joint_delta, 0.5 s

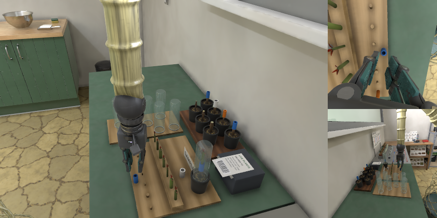R joints 134 14 -13 132 -45 0 -8, 494 -365 81, 0 0 -100, -56 83 0, 26. Torso joints 721. Base. Camera 133 -760 644, 66 51 -55, 62 -79 1

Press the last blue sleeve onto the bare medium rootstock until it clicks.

R466489497491505528501500 B500500500
